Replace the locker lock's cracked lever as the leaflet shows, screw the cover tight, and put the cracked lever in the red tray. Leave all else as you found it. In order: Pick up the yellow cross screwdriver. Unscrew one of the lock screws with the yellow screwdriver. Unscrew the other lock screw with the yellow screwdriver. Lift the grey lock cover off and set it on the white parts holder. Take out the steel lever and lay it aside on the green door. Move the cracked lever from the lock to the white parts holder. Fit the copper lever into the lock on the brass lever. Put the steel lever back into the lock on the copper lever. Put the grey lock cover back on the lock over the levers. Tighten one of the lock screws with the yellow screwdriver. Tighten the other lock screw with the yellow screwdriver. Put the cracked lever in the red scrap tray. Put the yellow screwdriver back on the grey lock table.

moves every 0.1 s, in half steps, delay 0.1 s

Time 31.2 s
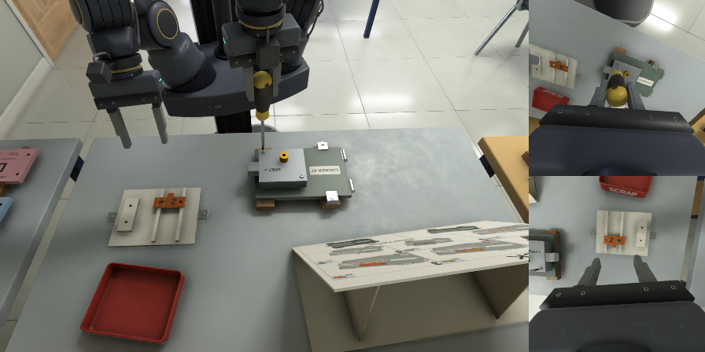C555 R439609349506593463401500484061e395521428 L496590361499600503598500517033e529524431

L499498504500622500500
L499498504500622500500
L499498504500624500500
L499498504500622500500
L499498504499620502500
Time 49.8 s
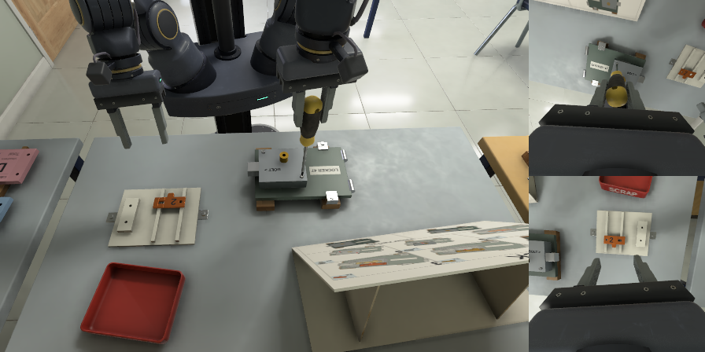C555 R440609349506593463401500484061e395521428 L517592345501600497402500479033e547537418

L499506502500408500500
L499506502500384500500
L498506499500382500500
L498506499500382500500
L500506500500380500500e482498494
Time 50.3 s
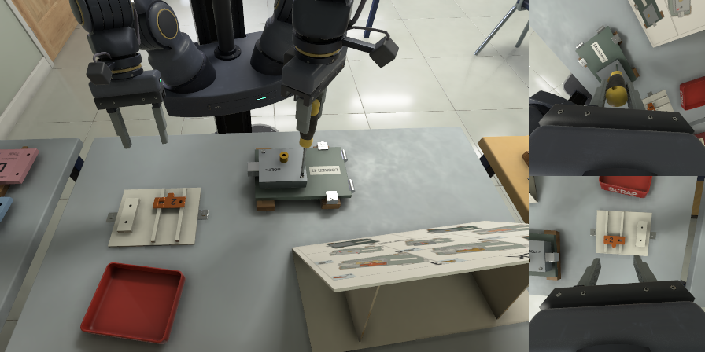C555 R439609349506593463401500484061e395521428 L517592344502600499450500413033e543535419

L500506500500378500500
L500504500500380500500
L500504500501380498500
L500504500501380498500
L502504501500380500500
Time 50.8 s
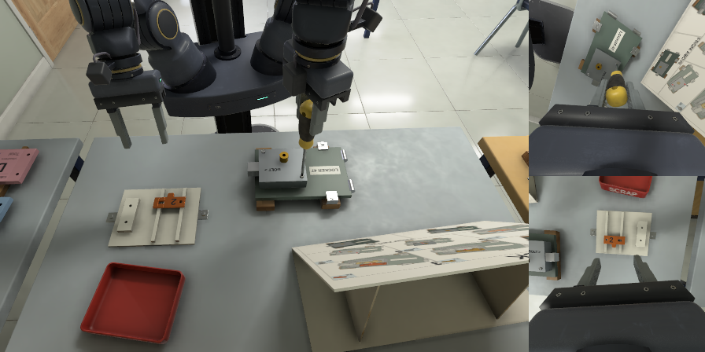C555 R440609349506593463401500484061e395521428 L517592344502600501544500410033e538534418

L502504501500380500500
L503504502500380500500
L502504501500380500500
L503504502500380500500
L503504502500376500500
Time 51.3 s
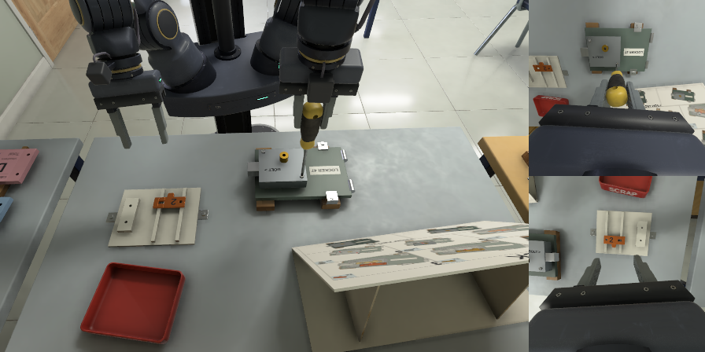C555 R439609349506593463401500484061e395521428 L517592344500600502600500506033e533532419

L502504504500380500500
L502504504500378500500
L499504504500378500500
L499504504500380500500
L499504504500382500500
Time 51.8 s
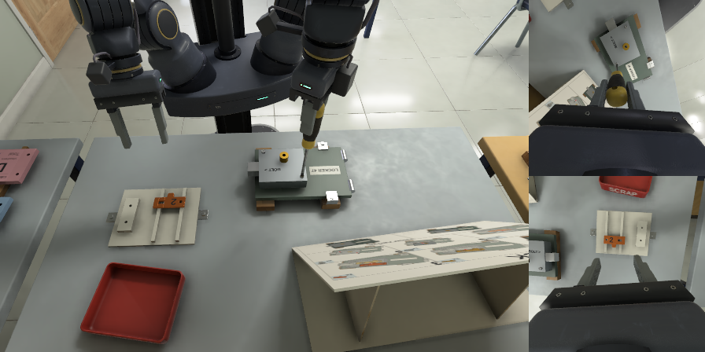C555 R440609349506593463401500484061e395521428 L518592344498600501543500590033e529530421

L499504504500378500500
L499504504500380500500
L499504504500386500500
L500504503500426500500
L499504502500470500500
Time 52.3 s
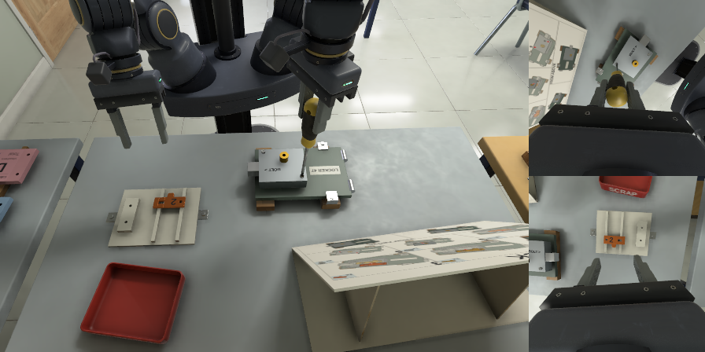C555 R439609349506593463401500484061e395521428 L518592344498600498445500584033e523528423

hold
hold
L500496503500508500500
L500488503500522500500
L500486503500560500500
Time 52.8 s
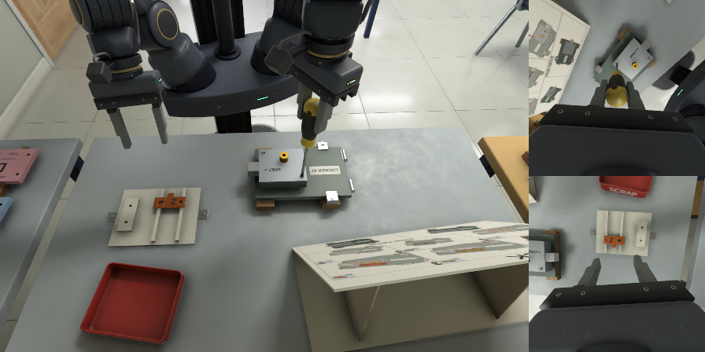C555 R439609349506593463401500484061e395521428 L517592344498600499444500583033e522528423

L502490501499598502500
L500496500499616502500
L500498500500622500500
L500498500500622500500
L500498500500622500500
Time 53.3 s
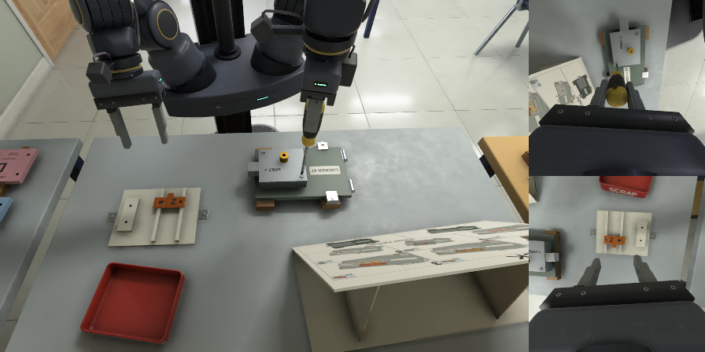C555 R440609349506593463401500484061e395521428 L517591344497600500519500598033e527529422

L500500500500622500500
L499500502500620500500
L499498502500624500500
L499498502500624500500
L498498503500624500500
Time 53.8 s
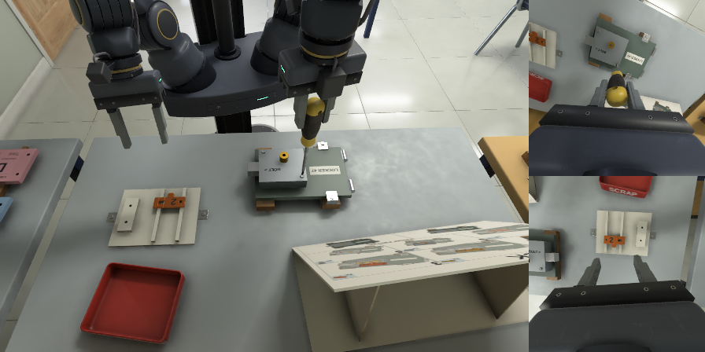C555 R440609349506593463401500484061e395521428 L517591344500600503599500517033e532531419

L498498503500622500500
L498498503500620500500
L499498504500622500500
L499500504500624500500
L499498504500624500500
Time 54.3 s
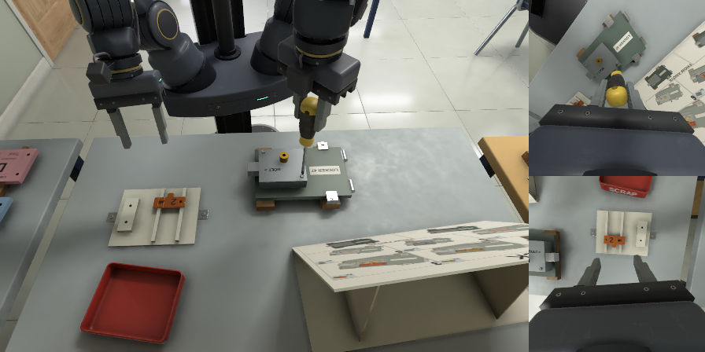C555 R439609349506593463401500484061e395521428 L517591344503600502561500421033e536533418

L499498504502624501500
L499498504502622501500
L501500506499620502500
L502498504499622502500
L502496504499622502500
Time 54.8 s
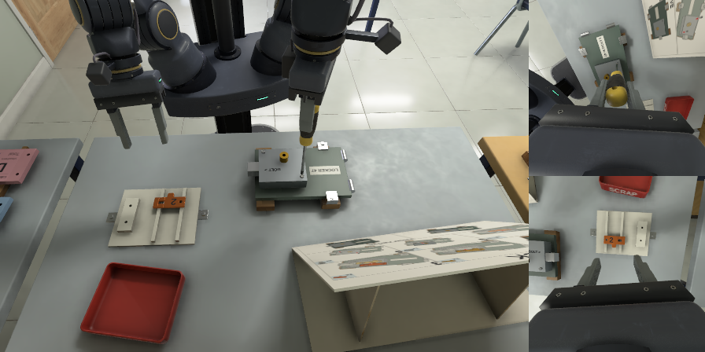C555 R439609349506593463401500484061e395521428 L516591344502600499457500410033e541534419

L502500504500614500500
L502508504500576500500
L500514503500520500500
L499512502500454500500
L499506502500406500500
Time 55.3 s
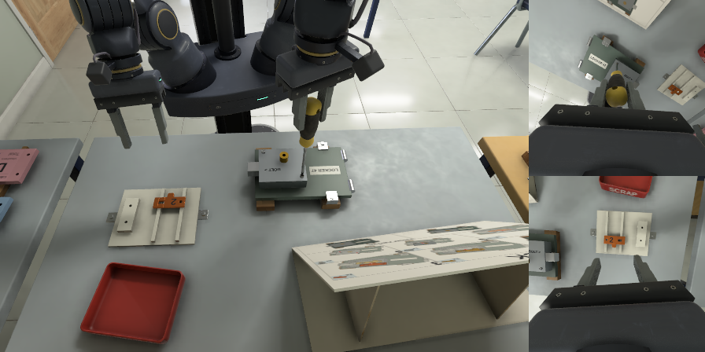C555 R440609349506593463401500484061e395521428 L517592345501600498413500451033e546536419

L500504500500380500500e482496494
L498504499500374500500
L500504500501374498500
L500504500501374498500
L500504500500374500500
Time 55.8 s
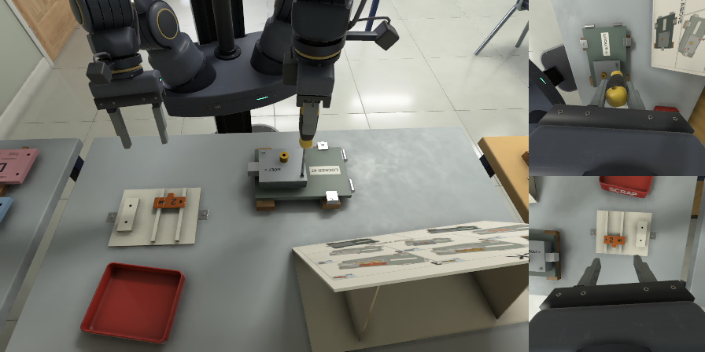C555 R439609349506593463401500484061e395521428 L516592344503600500500500400033e541534418

L502504501500374500500
L502504501500372500500
L502504501501374498500
L502504501503374500500
L503504502502374501500
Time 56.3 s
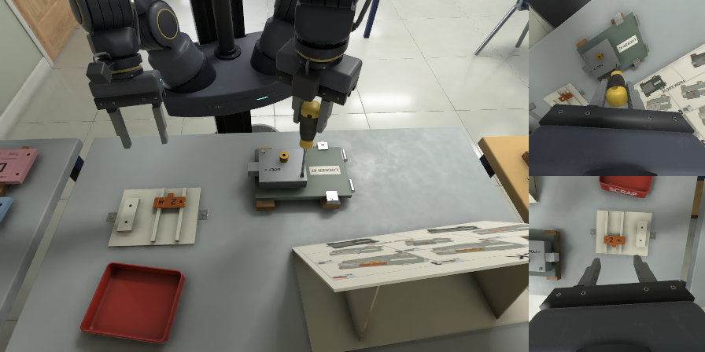C555 R439609349506593463401500484061e395521428 L517592344501600502590500456033e536533419

L503504502500376500500
L502504504501374498500
L500504503503374500500
L502504504502376501500
L501504506500376500500
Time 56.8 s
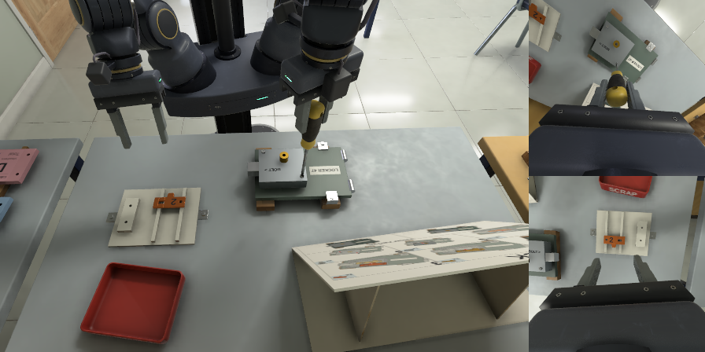C555 R439609349506593463401500484061e395521428 L517592344498600502580500560033e531531420

L501504506500372500500
L499504504500376500500
L499504504502374501500
L499504504500376500500
L499504504500382500500
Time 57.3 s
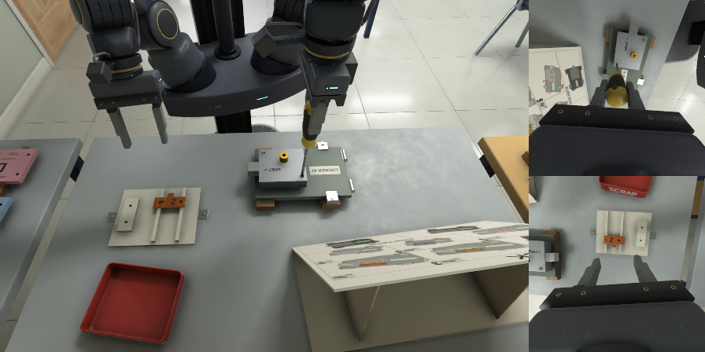C555 R439609349506593463401500484061e395521428 L518592344497600499482500598033e525529422

L499504504500422500500
hold
hold
hold
L499496502500506500500
L499488502500520500500
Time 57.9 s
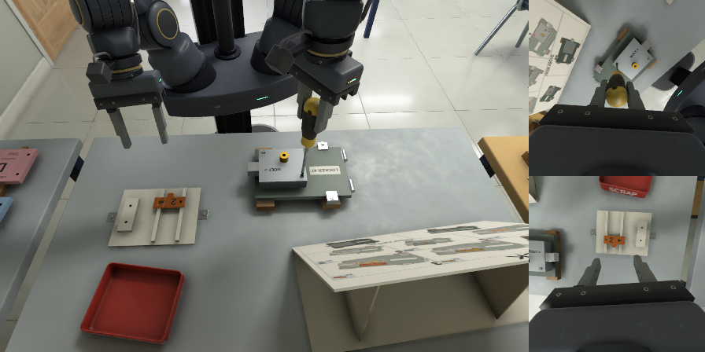C555 R439609349506593463401500484061e395521428 L518592345498600498441500580033e522528424

L502486501500560500500
L502490501499598502500
L502496501499618502500
L500498500500620500500
L500498500500624500500
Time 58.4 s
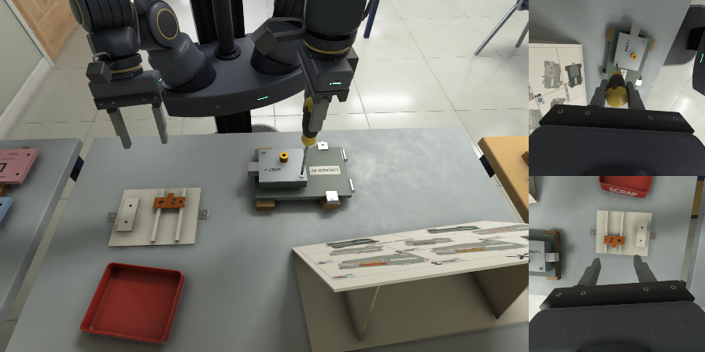C555 R440609349506593463401500484061e395521428 L518591344497600500497500600033e526528423

L500498500500622500500
L500498500500622500500
L497498500500622500500
L497500500500624500500
L499500502500622500500
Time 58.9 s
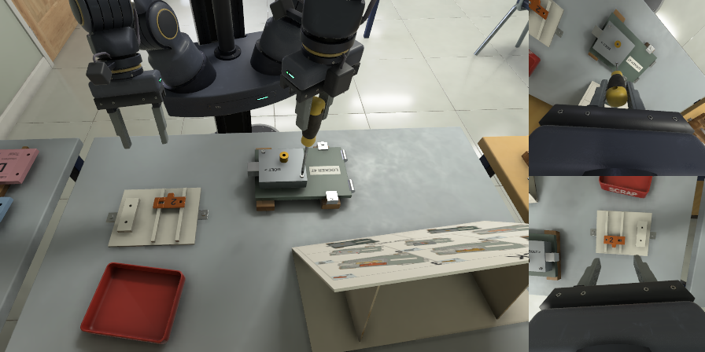C555 R440609349506593463401500484061e395521428 L517590344499600502588500548033e531531420

L498498503500622500500
L499498504500622500500
L499498504500622500500
L499498504500620500500
L498498503500622500500
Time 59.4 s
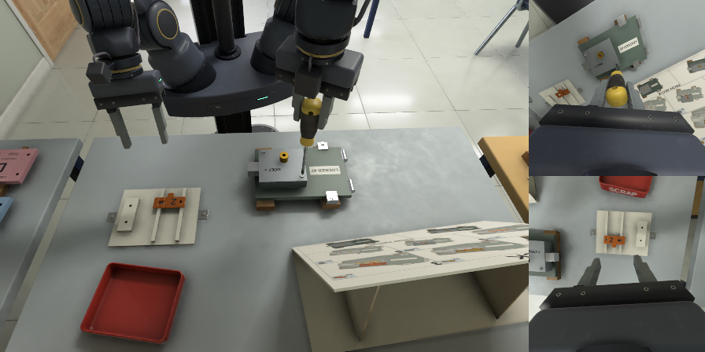C555 R440609349506593463401500484061e395521428 L517591344502600502583500444033e535533419

L499498504500622500500
L499498504500622500500
L501498506499624502500
L501500506502622501500
L502498504500622500500
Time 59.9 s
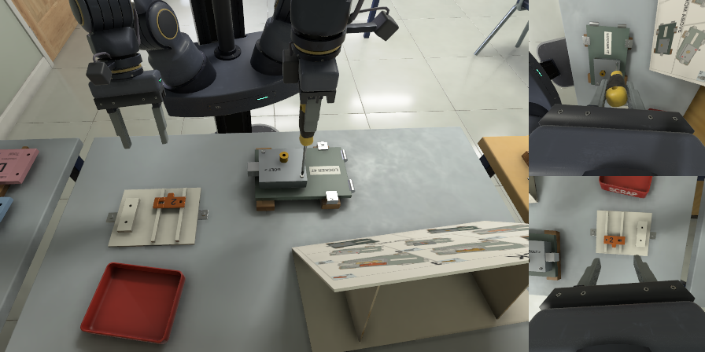C555 R439609349506593463401500484061e395521428 L516591344503600500488500401033e540534419

L500498503500624500500
L502500504499614502500
L502508504500574500500
L500514503500520500500
L499510502500456500500
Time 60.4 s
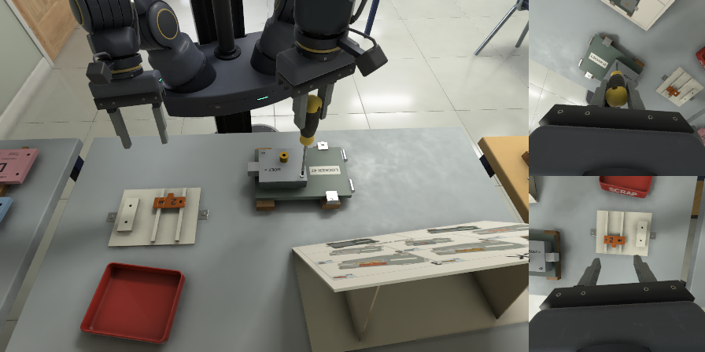C555 R440609349506593463401500484061e395521428 L517591345501600498412500453033e545535419

L500504500500406500500
L500504500500380500500
L500504500500376500500
L500504500500376500500
L500504500501372498500e480500493
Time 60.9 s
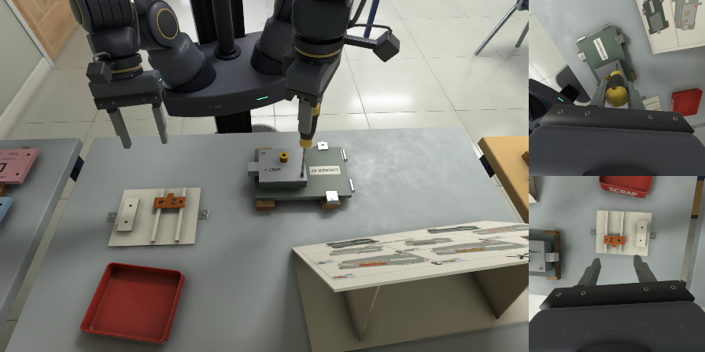C555 R439609349506593463401500484061e395521428 L517592344502600499466500406033e542534419

L500504500501374498500
L500504500501372498500
L502504501500372500500
L502504501500374500500
L503504502500374500500
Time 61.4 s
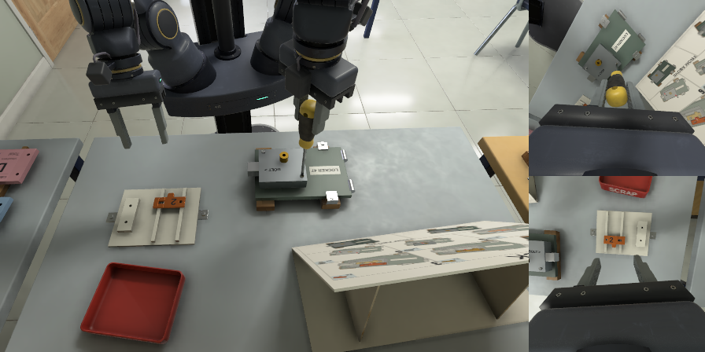C555 R440609349506593463401500484061e395521428 L517592344502600502570500428033e536533418

L502504501502372501500
L503504502502374501500
L503504502501376498500
L502504504501374498500
L502504504500372500500
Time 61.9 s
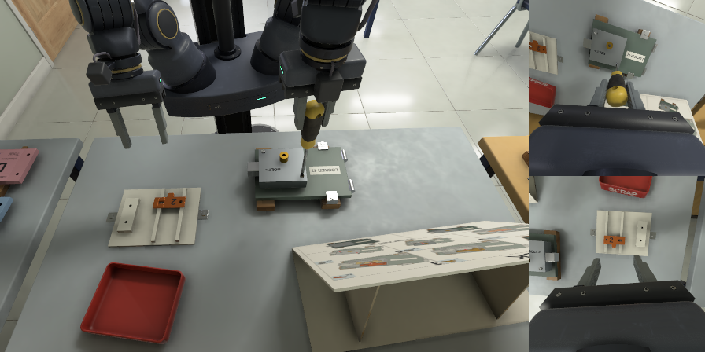C555 R440609349506593463401500484061e395521428 L517592344499600502595500530033e532531419

L502504504500376500500
L501504506500372500500
L499504504500372500500
L499504504500374500500
L499504504502374501500
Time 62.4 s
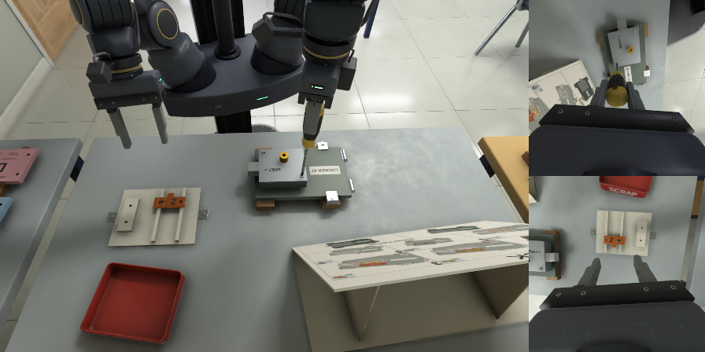C555 R439609349506593463401500484061e395521428 L518592344497600500526501597033e527529422

L499504504500382500500
L499504504500424500500
L499504502500468500500
hold
hold
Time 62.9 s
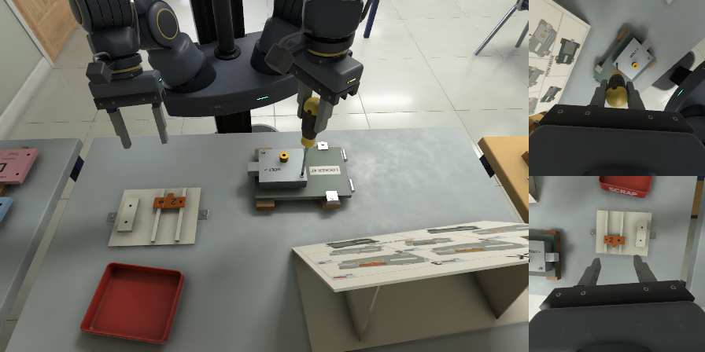C555 R439609349506593463401500484061e395521428 L518592344498600498441500581033e522528424

L500496503500506500500
L500488503500522500500
L500486503500560500500
L502490501499596502500
L501496498499616502500
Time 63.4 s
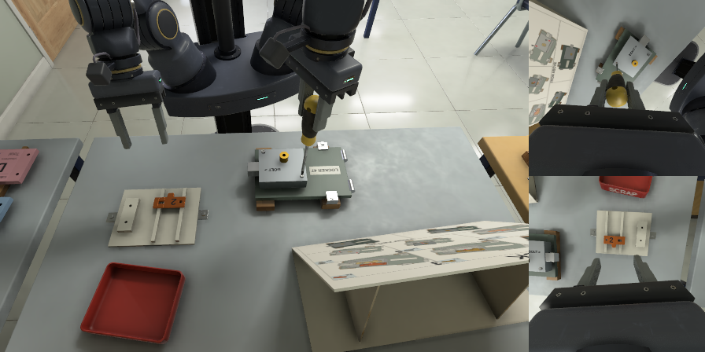C555 R439609349506593463401500484061e395521428 L517591344498600499450500587033e523528423

L501498498500624500500
L500498500500624500500
L499498502500624500500
L499500502500624500500
L497500500500622500500
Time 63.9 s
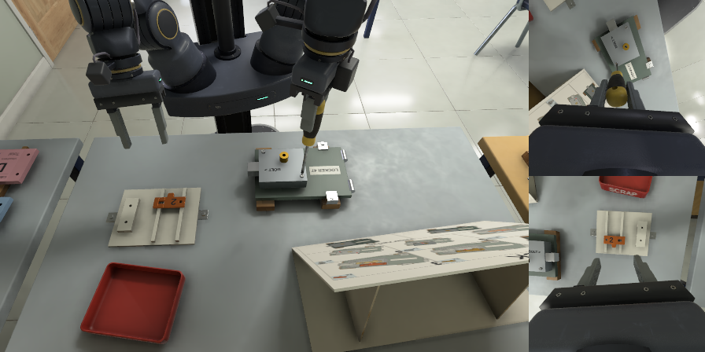C555 R439609349506593463401500484061e395521428 L518590344498600501559500581033e529530421

L499498502500620500500
L499498502500620500500
L498498503500624500500
L498500503500624500500
L498498503500624500500
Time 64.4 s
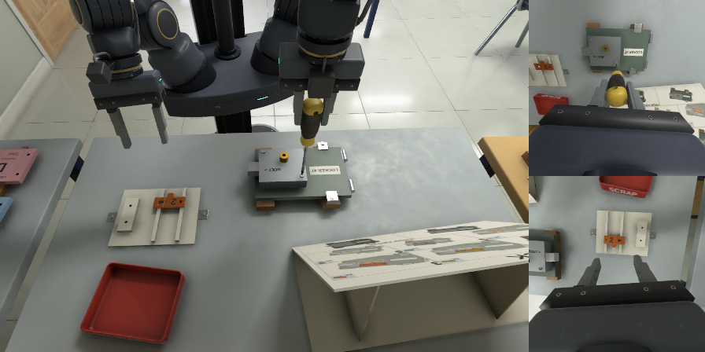C555 R440609349506593463401500484061e395521428 L517590344501600503599500485033e533532419

L499498504500624500500
L499498504502622501500
L499498504500622500500
L499498504499622502500
L501498506499624502500
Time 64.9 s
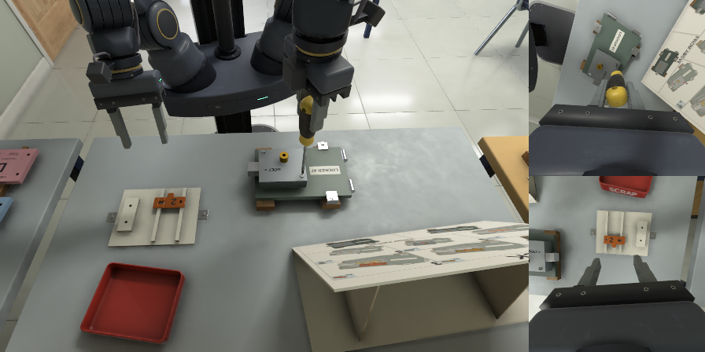C555 R440609349506593463401500484061e395521428 L516591344503600501532500405033e538533418

L502498504500620500500
L500498503500622500500
L502498504500624500500
L502500504500616500500
L502508504500574500500
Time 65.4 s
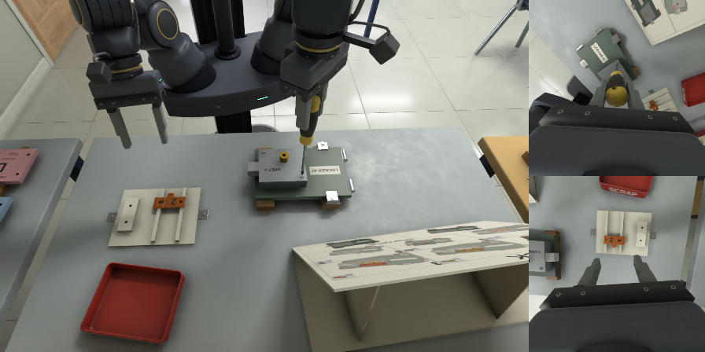C555 R439609349506593463401500484061e395521428 L517590344502600498430500428033e543535419

L500514503500520500500
L499512502500456500500
L499506502500406500500
L499504502500380500500
L500504500500374500500
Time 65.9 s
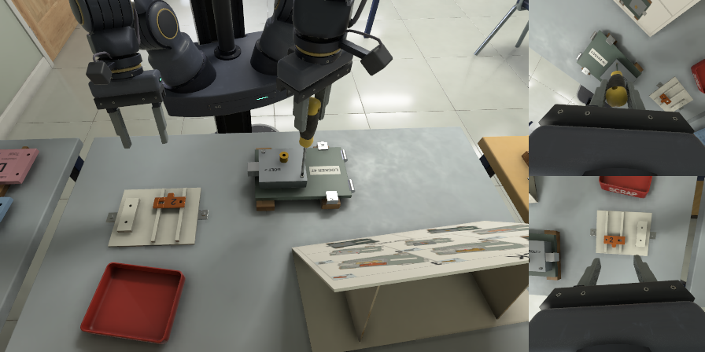C555 R439609349506593463401500484061e395521428 L517592345502600498430500429033e544535419

L500504500500374500500
L500504500500374500500
L500504500500376500500
L500504500500372500500
L501504498500374500500
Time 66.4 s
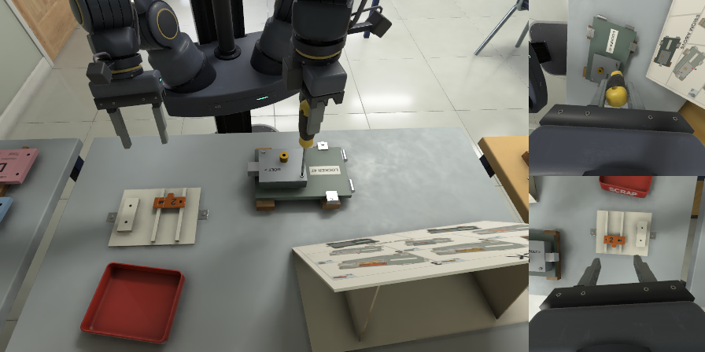C555 R440609349506593463401500484061e395521428 L517592344502600501533500405033e538533419

L503504500502374501500
L502504501500374500500
L502504501500374500500
L502504501501372498500
L503504502502374501500
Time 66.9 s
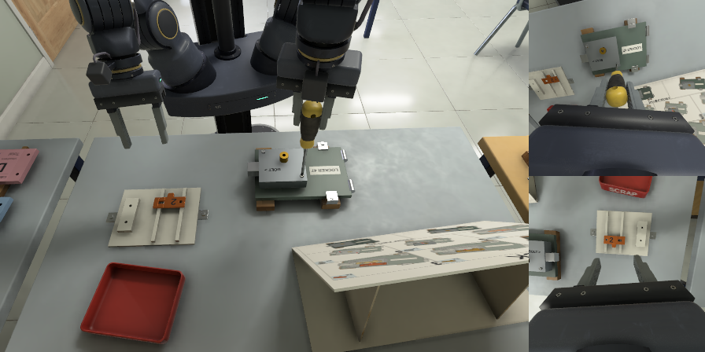C555 R439609349506593463401500484061e395521428 L517592344500600502599500487033e533532419

L502504504500374500500
L502504504500372500500
L501504506500374500500
L501504506500372500500
L499504504500374500500
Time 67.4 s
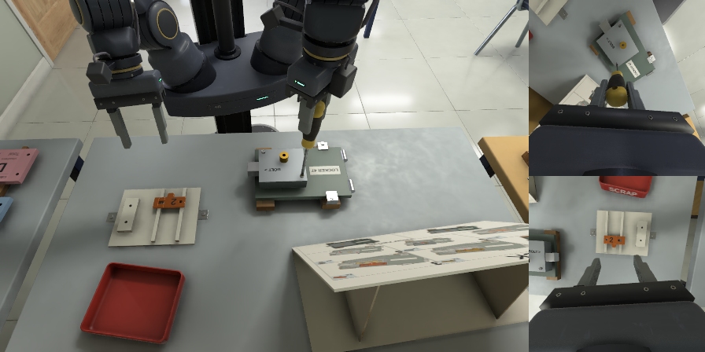C555 R439609349506593463401500484061e395521428 L518592344498600501555500583033e528530421

L500504503502372501500
L499504504502376501500
L499504504500384500500e481496506
L499504504500422500500
hold
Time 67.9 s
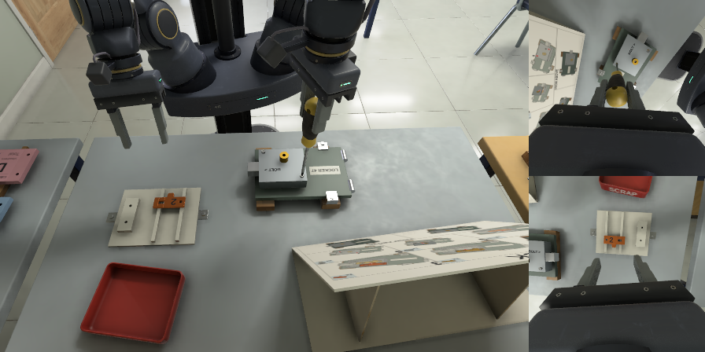C555 R439609349506593463401500484061e395521428 L518592344497600499461500592033e522528424

L500504503500494500500
hold
L499502502
L499496502500506500500
L500488503500522500500
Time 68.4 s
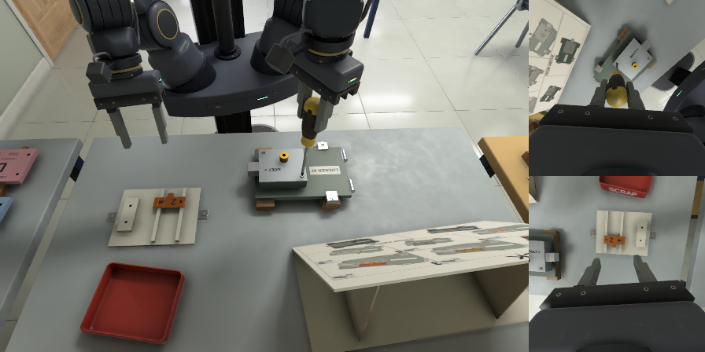C555 R439609349506593463401500484061e395521428 L518592344498600498441500580033e522528424

L502486501500560500500
L502490501500598500500
L500498500500616500500
L500498500499620502500
L500498500499622502500
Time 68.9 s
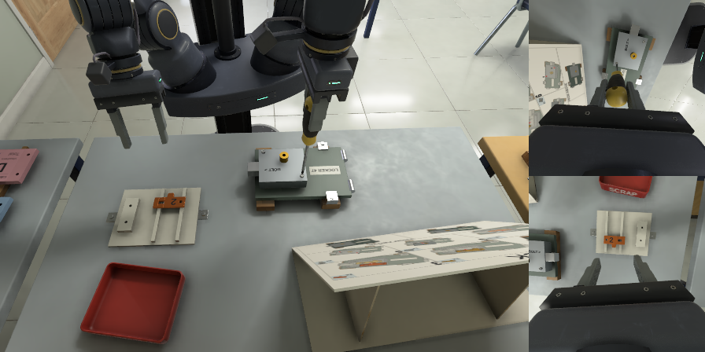C555 R440609349506593463401500484061e395521428 L518590344498600500498500600033e525529423

L500498500500620500500
L500498500500620500500
L499498502500622500500
L499498502500624500500
L499500502500622500500
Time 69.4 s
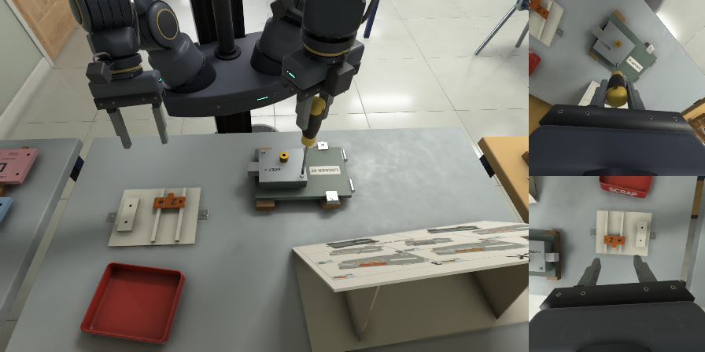C555 R440609349506593463401500484061e395521428 L517590344498600502588500548033e531531420

L498500503500620500500
L498498503500624500500
L498496503500622500500
L499498504500620500500
L499500504500622500500
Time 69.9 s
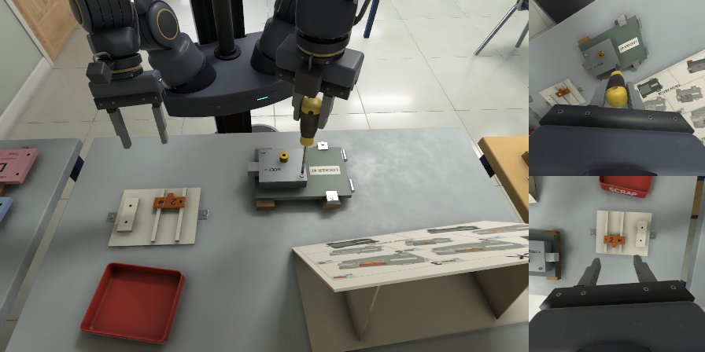C555 R440609349506593463401500484061e395521428 L517590344501600503588500453033e535533418

L499498504500624500500
L499498504499620502500
L501498506499622502500
L502498504500620500500
L500498503500624500500
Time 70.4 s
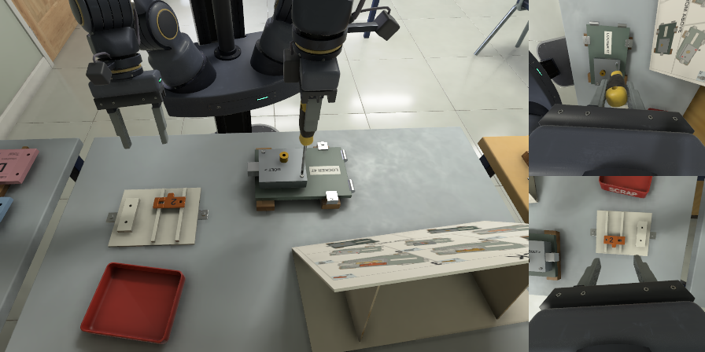C555 R439609349506593463401500484061e395521428 L516590344502600500500500400033e540534419

L502500504500622500500
L502500504500614500500
L502506504500572500500
L500514503500520500500
L499512502500456500500
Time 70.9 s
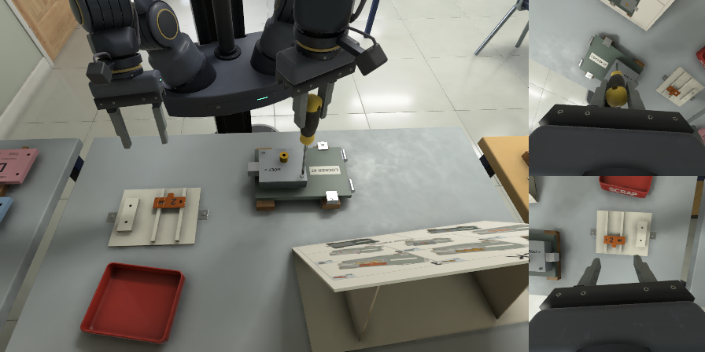C555 R440609349506593463401500484061e395521428 L517591345502600498412501453033e545535419

L499504502500406500500
L499504502500380500500
L500504500500376500500
L500504500500376500500
L500504500500372500500
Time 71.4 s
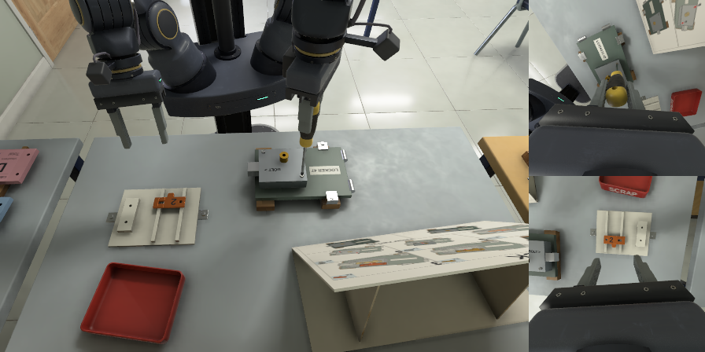C555 R439609349506593463401500484061e395521428 L517592344502600499466500406033e541534419

L500504500500372500500
L500504500500376500500
L501504498502374501500
L503504500502372501500
L502504501500374500500
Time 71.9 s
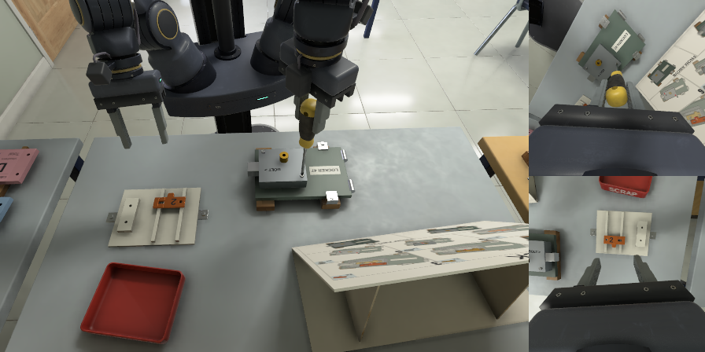C555 R439609349506593463401500484061e395521428 L517592344502600502570500428033e536533419

L500504503501374498500
L502504501501372498500
L503504502500372500500
L502504504500374500500
L502504504500372500500
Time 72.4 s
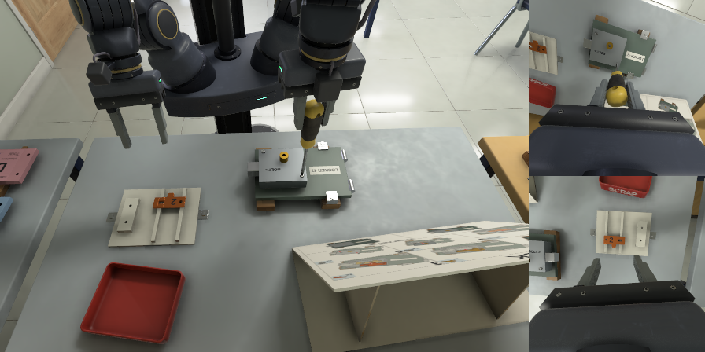C555 R439609349506593463401500484061e395521428 L517592344499600503595500530033e531531419

L502504504500374500500
L502504504500374500500
L499504504500374500500
L499504504501372498500
L499504504501374498500
